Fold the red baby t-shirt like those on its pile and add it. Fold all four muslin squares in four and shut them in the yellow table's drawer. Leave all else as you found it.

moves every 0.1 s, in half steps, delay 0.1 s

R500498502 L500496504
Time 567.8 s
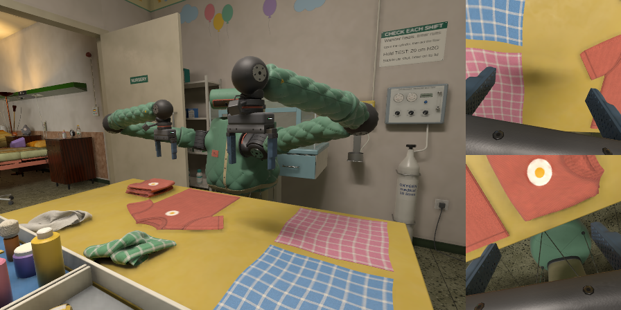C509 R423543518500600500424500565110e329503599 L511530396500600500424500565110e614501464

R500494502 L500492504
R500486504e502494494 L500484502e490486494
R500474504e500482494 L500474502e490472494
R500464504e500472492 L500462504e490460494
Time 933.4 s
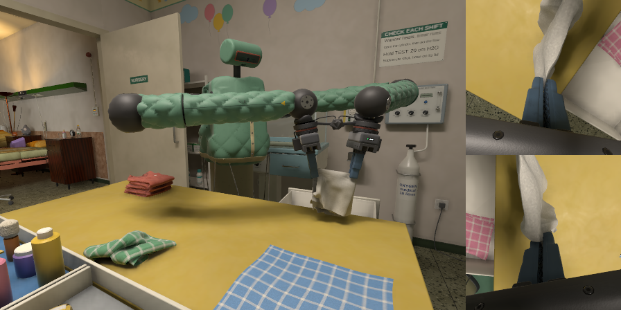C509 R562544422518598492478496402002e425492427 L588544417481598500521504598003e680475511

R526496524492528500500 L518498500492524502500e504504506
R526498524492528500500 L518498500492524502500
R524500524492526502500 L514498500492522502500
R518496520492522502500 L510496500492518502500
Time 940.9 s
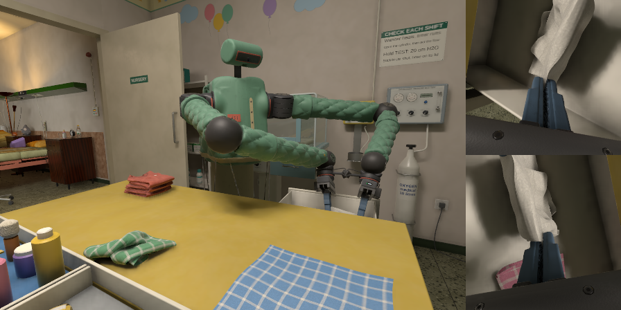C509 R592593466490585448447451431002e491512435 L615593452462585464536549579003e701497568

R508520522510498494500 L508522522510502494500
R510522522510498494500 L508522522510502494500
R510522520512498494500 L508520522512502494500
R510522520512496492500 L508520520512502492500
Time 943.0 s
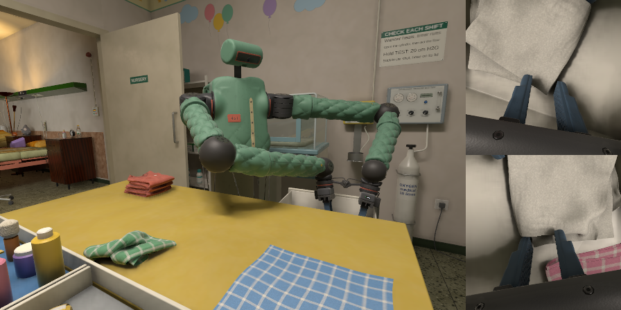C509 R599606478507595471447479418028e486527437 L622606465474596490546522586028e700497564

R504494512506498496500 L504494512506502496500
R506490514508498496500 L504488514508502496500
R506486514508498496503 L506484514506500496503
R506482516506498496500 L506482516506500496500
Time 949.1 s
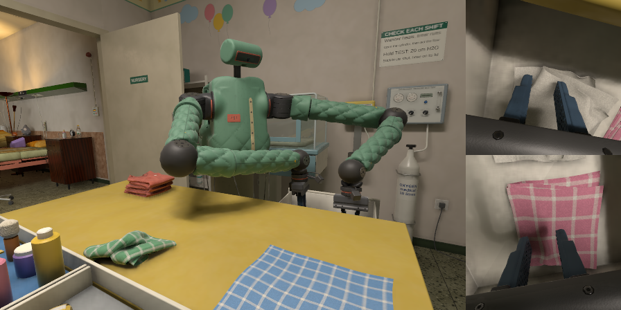C509 R573599486508600495449500414031e457528433 L604604447494598483413504550028e692505537

L498516502
L498514502
L498508500
hold
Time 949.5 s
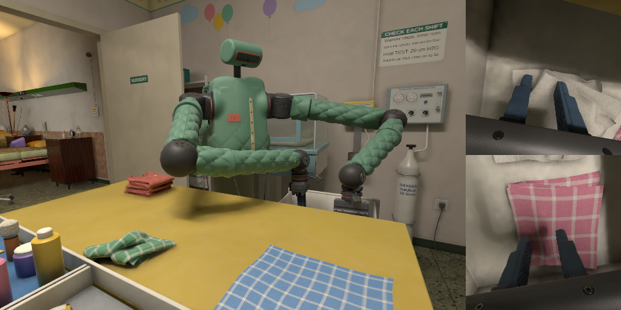C509 R573599486508600495449500414031e457528433 L604608447494598483413503550028e692506537

L498498502
L498498502500500500494
hold
hold
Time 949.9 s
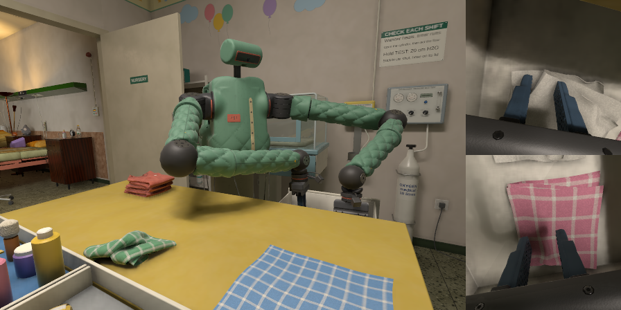C509 R573599486508600495449500414031e457528433 L604609447494598483413503550026e692507537

L498496502
L498496502500500500492
hold
hold
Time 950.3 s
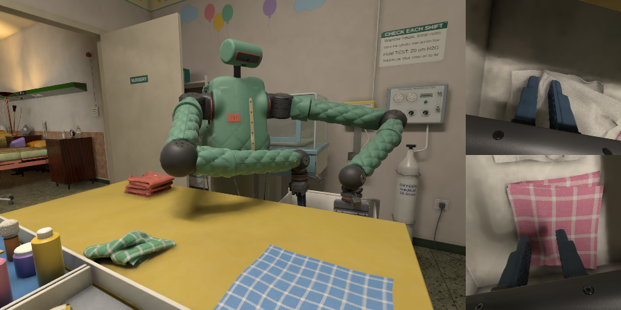C509 R573599486508600495449500414031e457528433 L604609447494598483413503550014e692507537

hold
L498496502500500498496
hold
hold
hold
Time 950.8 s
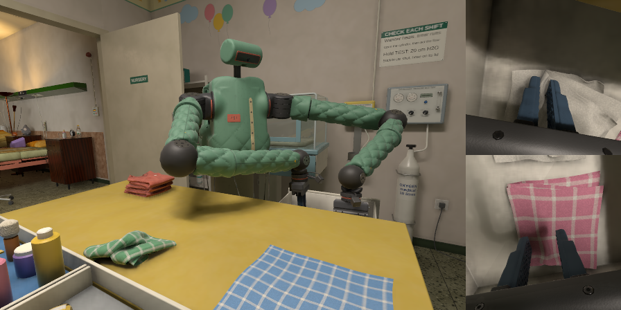C509 R573599486508600495449500414031e457528433 L604609447495598483413504550010e692507537

L498498500500500500497
L498498500500500500497
hold
hold
L498496502500500500495
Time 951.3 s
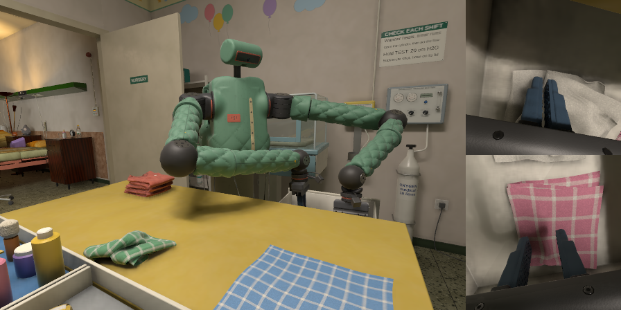C509 R573599486508600495449500414031e457528433 L604609447494598483413504550005e692507536

hold
hold
L498498502
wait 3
L500494500498500498500
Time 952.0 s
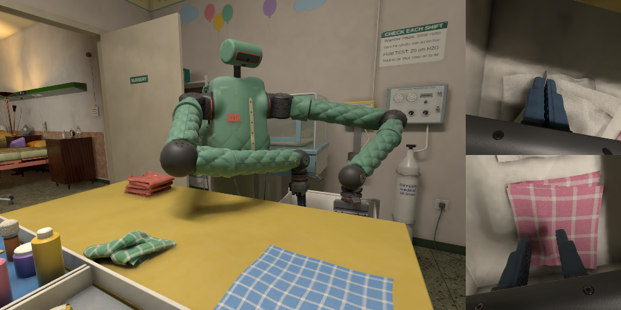C509 R573599486508600495449500414031e457528433 L604609447494598483413504550002e692507536

L502490498498500496500
L506484494496498492500
L510482492492496488500
L514486490490496484500
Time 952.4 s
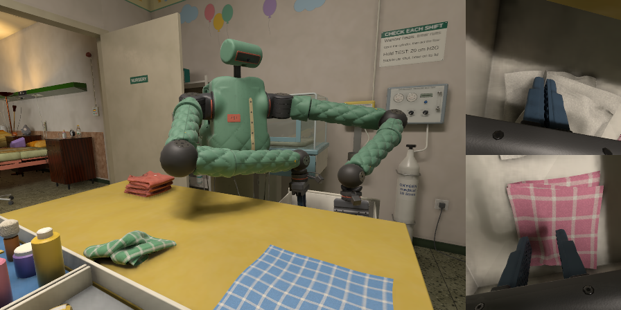C509 R573599486508600495449500414031e457528433 L605607446498598481413508549002e692506536

L514490490492498482500
L514492490492498484500
L516494490490496484500e492500482
L514498490490496486500
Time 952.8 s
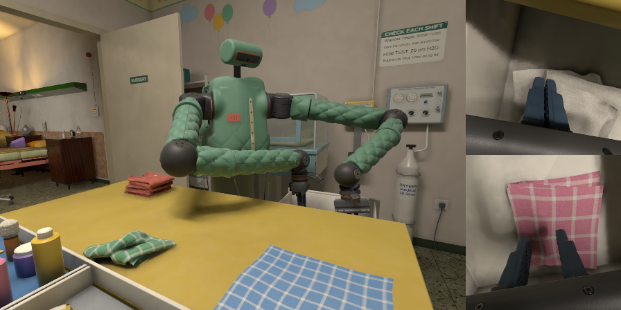C509 R572599486508600495449500414031e457528433 L608606444510596475414521546002e691506535

L512498492492498488500
L508502496496498490500
L504502498
L500500500498500496500
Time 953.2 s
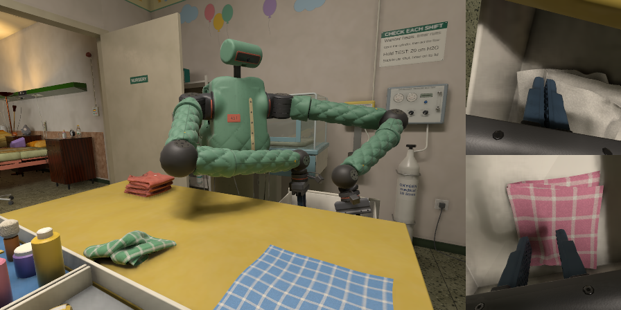C509 R573599486508600495449500414031e457528433 L611606442518594471415530543002e690506533

hold
L498496502
hold
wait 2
L502500500498498496500
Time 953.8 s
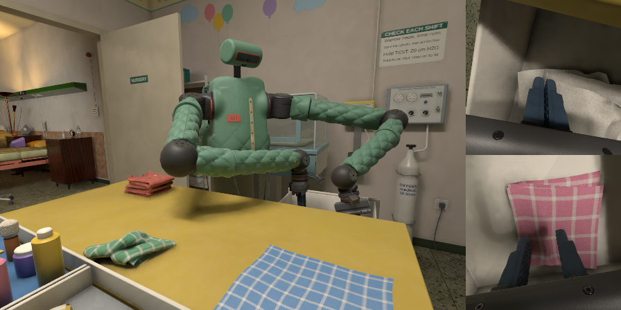C509 R573599486508600495449500414031e457528433 L611606442519594470415531543002e690506533

L504504498496498492510
L500502500496498494506
L496498502498500498511
L496498504
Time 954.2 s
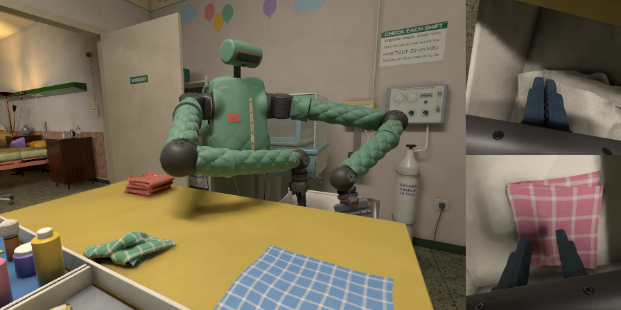C509 R573599486508600495449500414031e457529433 L612607441522592468416534542002e690507532

L494498504500500500518
L494496504502500500500
L494494504502500502500
L494484504504502506500
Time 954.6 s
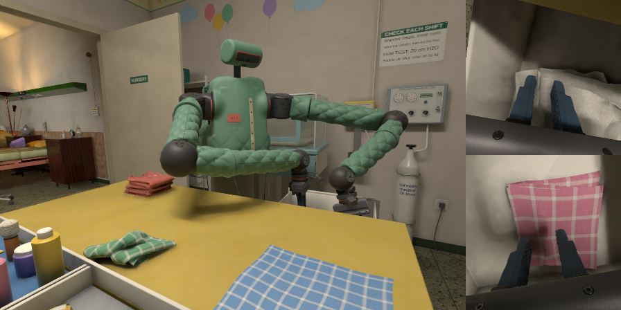C509 R573599486508600495449500414031e457529433 L611607442521593469416534542020e690508532

L492474504506502510500
L490466504506502512500
L490466506506502512503
L494478504
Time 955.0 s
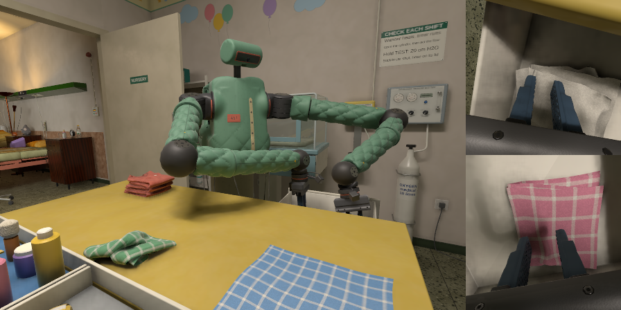C509 R573599486508600495449500414031e457528433 L609602443514595472414526544020e691505534

hold
hold
L498496502
L498496502
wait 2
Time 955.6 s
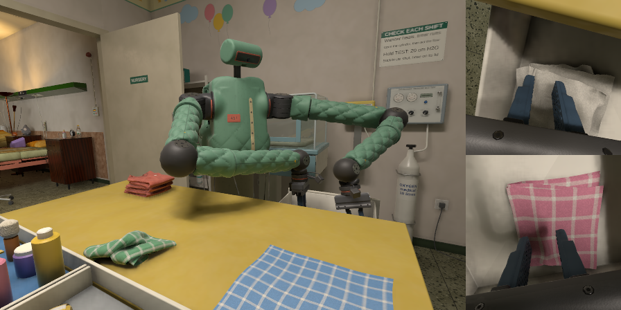C509 R573599486508600495449500414031e457528433 L609601443512596473414524545023e691504535

L498490508502502504503
L498482516506502508513
L496474526510502512500e508484516
L494472536514504514516e510480520
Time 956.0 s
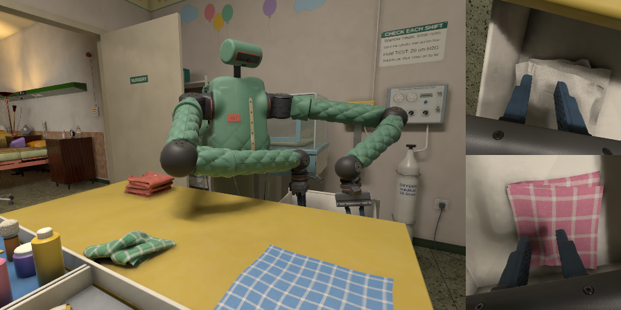C509 R573599486508600495449500414031e457528433 L609599445509597476414519546036e692503537

L496480542516504516500e510484524
L495494546516504514504
L494502542514502510500
L492508534512502506500
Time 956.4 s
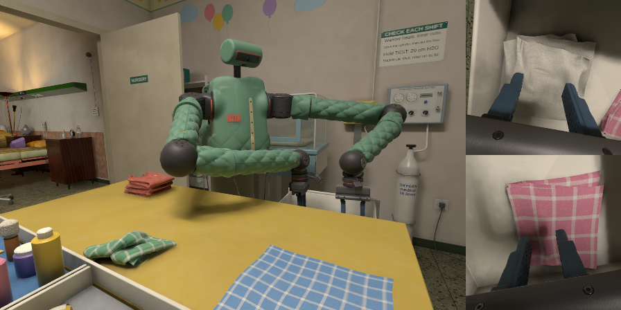C509 R572599486508600495449500414031e457528433 L608596453498599486414505550048e695500543

L494508524510500504500
L496506516506500502500
hold
hold
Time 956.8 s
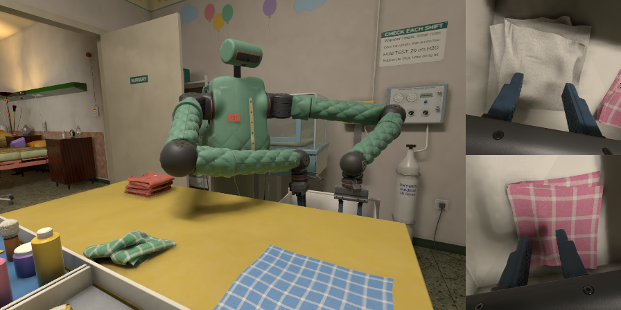C509 R572599486508600495449500414031e457528433 L608598458496600492414500551048e695500544

hold
R500510502502498502500 L496510502498500502500
R500522502502498504500 L496522504
R500530502502500504500 L496530504496500502500
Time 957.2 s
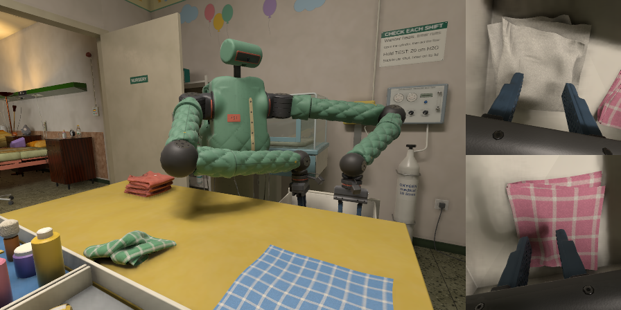C509 R573600486507600496450500414031e457529433 L608600458495600492414500551048e695501545

R498530502502500504500 L496528502496500502500
R498530502 L496528502496500502500
R498526500502500502500e508510504 L498526502496500502500
R500514502 L498514502
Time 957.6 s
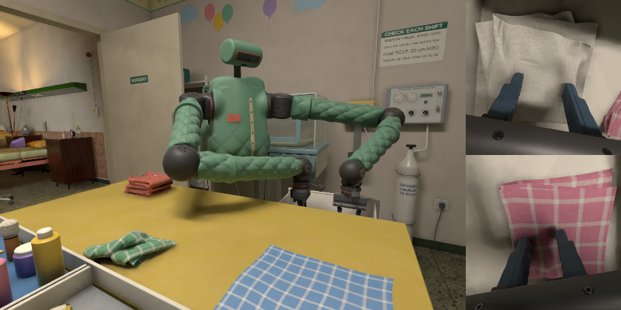C509 R573607486505600497450500414031e458532434 L607607458493599489414500551048e695504545

R500502502
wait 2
R498498500
L498498500
R498500500 L498500500
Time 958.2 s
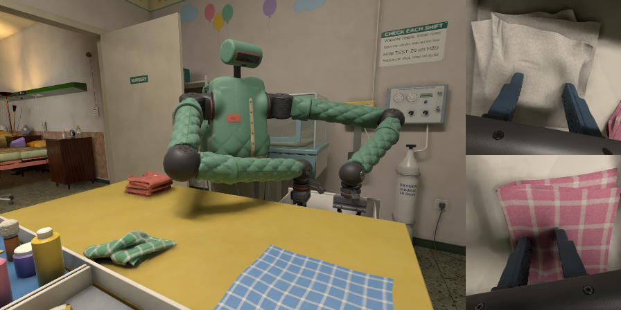C509 R573608486504600498450500414031e458533434 L607608458493599488414499551048e695505545

L498500500498500500500
R498500500
R498500500498500500500 L498498502
R496500496 L494498498
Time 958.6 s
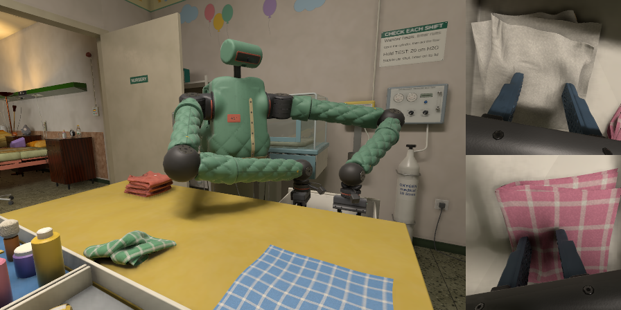C509 R573609486504600498450500414031e458533434 L607609458493599488414500551048e695505545

R494500490500498500500 L490500492500502500500
R490500486 L486500486500504498500
R490500484500498500500 L484498486500504498500
R490498484 L484498486500504500500
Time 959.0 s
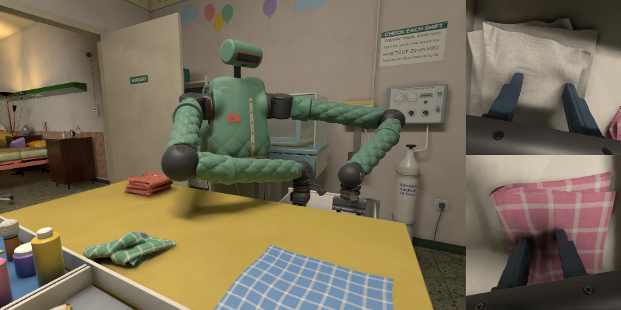C509 R572609484504600498450500413031e457532434 L605609456493599488415500552048e694506543

R490500484500498500500 L486498486
R490500484 L486500486500502500500
R490500484500498500500 L484498486500504500500
R492498484498498500500 L484498486
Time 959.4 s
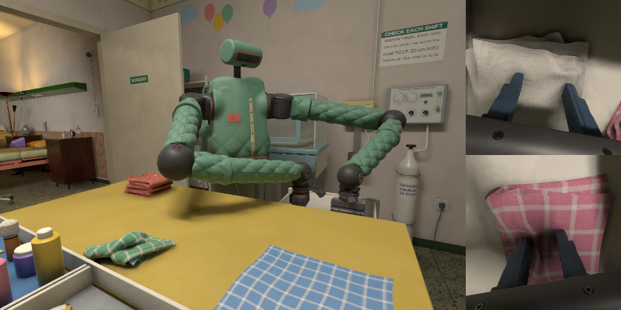C509 R570610480504600498452500413031e454532434 L603610453492599488416500554048e693507539

R492500484498496500500 L486498486500504500500
R490500486 L486500486
R490500486 L486500486498504500500
R490500484500498500500 L484498486
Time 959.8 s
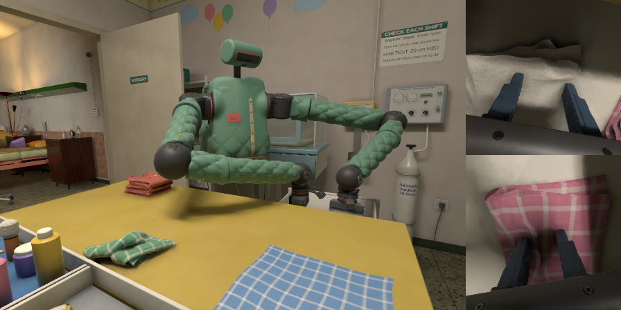C509 R568610476504600497453499412031e452530433 L600610450492599489417500556048e691508535

R490500484500498500497 L486498486500504498500
R492498488500498498508 L488498488
R496498494
hold
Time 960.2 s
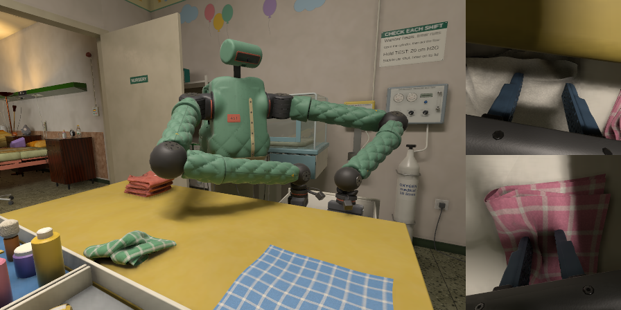C509 R567610473505600498454500411028e449530433 L597610447492599489419500558048e689509531

hold
L498498502
hold
hold
R500480504 L500480504
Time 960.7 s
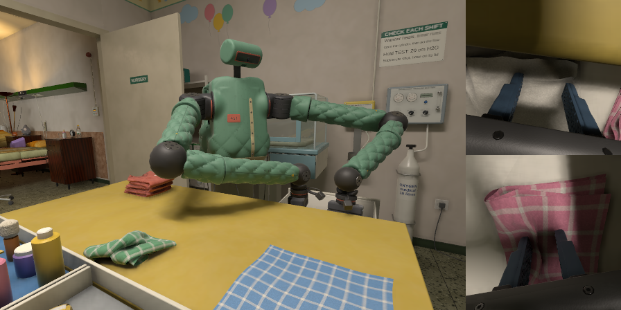C509 R567610473505600498455500411029e449530433 L597610447492599489418500558048e689509531

R502460506500502500503 L502458508500500500496
R502432508 L504434510
R500414508500500502506e510456486 L502418508500500500494e510466512
R496406504e506446484 L500410502e508462504
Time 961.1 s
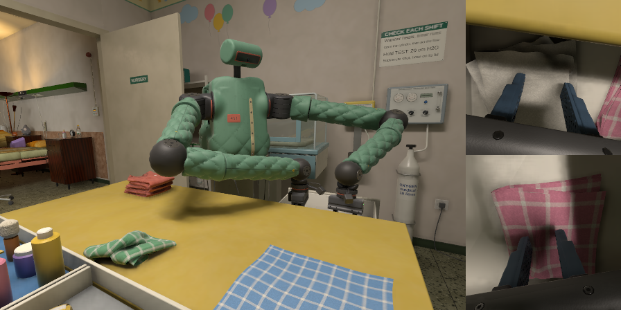C509 R568603474505600498454500411032e449527432 L598603448492599489418500558044e691506534

R494406498500498500503 L498412496
R488408492500496500500 L496414492502500498500
R486408486500494502500 L496416488504498498500
R480412478502490504500 L494420484504498498500
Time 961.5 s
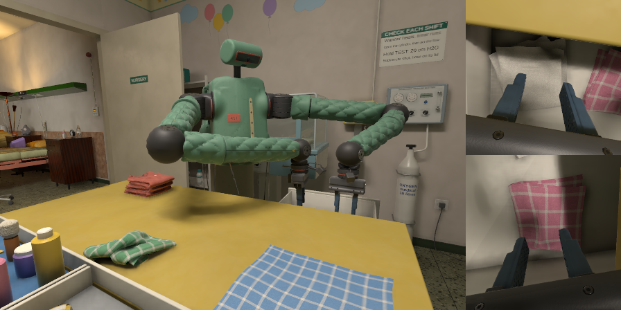C509 R567584474504600497455500411038e448515429 L598585447492599489418500558042e692498535

R476416468502488502500 L492424476504498498497e490472470
R469434452502484502500 L488442470504498496500e486476460
R461450436500480504503 L484454464e481486456
R459464428500476504500 L482466464502498498500e479494456
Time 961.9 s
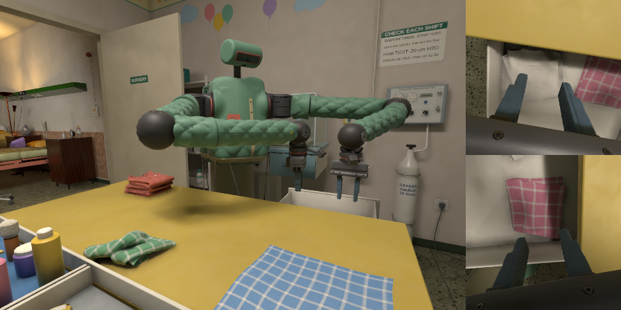C509 R562567467503600499463500407038e442504427 L597570442494599491417500556039e691492531

R459470424500476502500 L480472464502500498500e477492452
R457474423502476502500e444474503 L482476464502500498500
R457478425500476502500 L480480464
R457476419500476502500 L480478462502498500500
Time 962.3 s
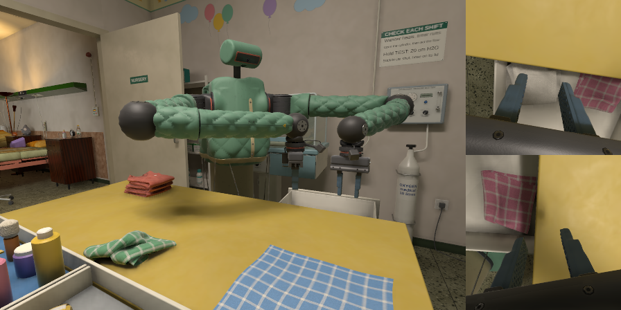C509 R554562451501600500480500402041e430498427 L593565435496600493417500556039e687490523

R457484421500476502500 L478484462
R459484418500476502500 L480484462
R459486420498476502500 L478488462500500498500
R457488419498476504500 L478488460
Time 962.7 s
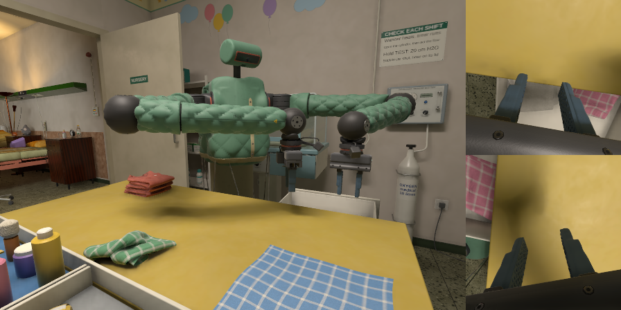C509 R545558434499600500497500400041e420493428 L589562426496600494417499555039e683489515

R457488419498476504500e478486504 L476488460500500498500
R459490420500476502500e482486504 L476490460
R461492420500474502500 L476494460
R463494418498474502500 L472494458502500500500
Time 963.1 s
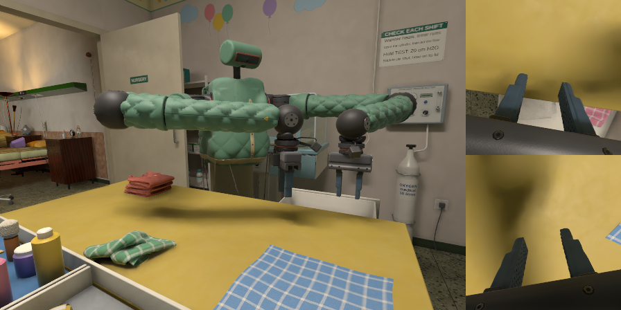C509 R537556416497600500515500401041e413490430 L585560417497600495417500555039e678489507

R463500416498474504500 L472500458
R465498414498474504500 L467496454
R469498414498472504500 L467496454500498498500
R473498414496472502500e514496496 L467496454
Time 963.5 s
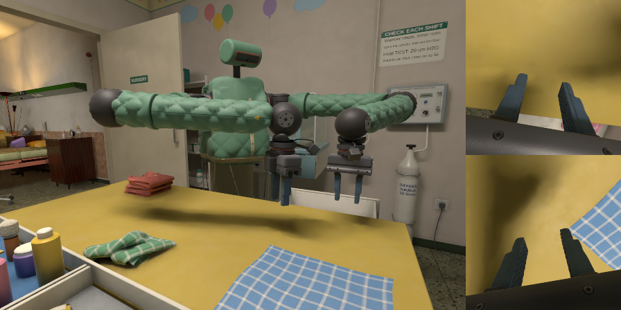C509 R529556398495600499534501406041e410489431 L579560408497600496417499555039e671489498

R477498414496472502500 L465496452
R479498412496472504500 L465498452
R481500412496472504500 L463500452500498500500e447508449
R483500412496474504500 L463498452e445502449
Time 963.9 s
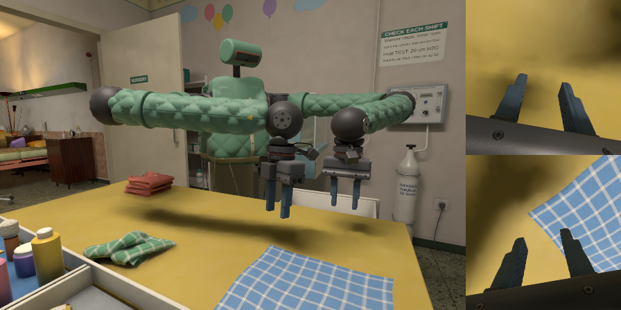C509 R524556380493600496553500415041e412487430 L572560398497600497416500555039e663489489

R485500412498476502500e542506490 L461496452
R487498414498476502500e546502489 L463498452e441510451
R487498414496478502500e552502489 L463498452e441516453
R487506412496478502500 L463504454500500498500e439522455
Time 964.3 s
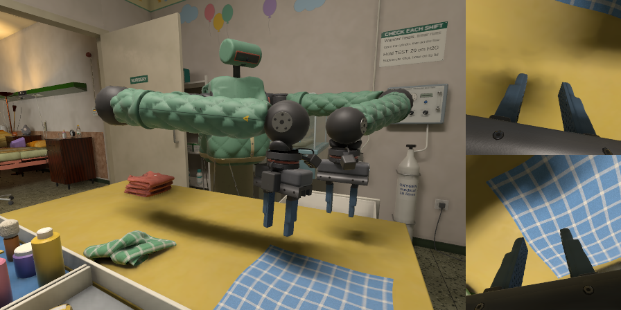C509 R521557361492599494567501426041e417486429 L565560387497600497416499554039e653487480

R489502410496480502500 L463498452
R489510412496482502500e566522489 L463506452
R493514414496484500500e574518489 L463512454
R493526418496486500500e580526491 L464522458
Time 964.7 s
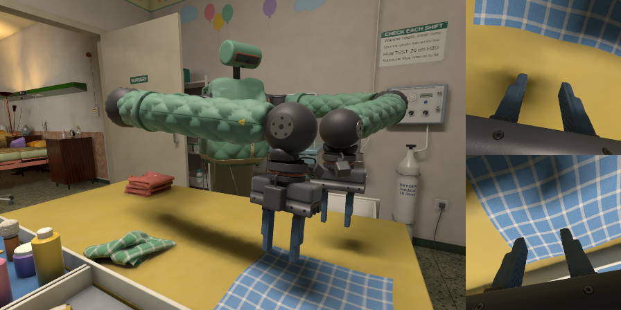C509 R519559342492599491577501437041e425488427 L557561377498600497416500554039e642489472

R495534420496488502500 L464528460
R497534432496490502500 L470526464
R499528444498492500500 L476524472
R500520460498496500500 L482516480
